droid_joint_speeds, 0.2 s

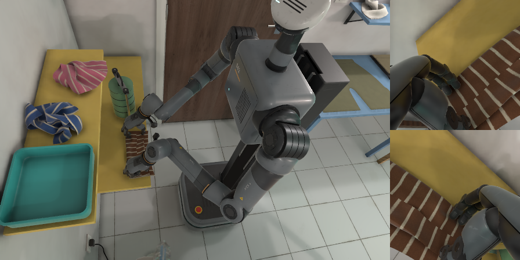R joints 3 30 -40 105 3 -65 47, 492 -153 20, -11 0 -99, 99 1 -11, 47, tips 17 15 124, 26 77 124, 6 78 125, -13 40 67. L joints 14 23 -54 99 -2 -72 62, 487 43 21, -12 0 -99, -99 0 12, 47, tips 17 -15 124, 26 -79 125, 6 -78 124, -13 -41 66. Torso joints 717. Base. Camera 456 503 1026, -21 -53 -82, -97 18 14

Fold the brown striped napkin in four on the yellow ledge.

[-0.18, 0.05, -0.02, 0.17, -0.10, -0.01, 0.04, 0.51, 0.000, 0.000, 0.000, -0.001, 0.005, 0.000, 0.000, 0.000, 0.000, 0.000, 0.000, 0.000, -0.14, 0.04, -0.05, 0.16, -0.11, -0.05, 0.05, 0.51, 0.000, 0.000, 0.000, 0.000, 0.000, 0.000, 0.000, 0.000, 0.000, 0.000, 0.000, 0.000, 0.000, 0.000, 0.000, 0.00]
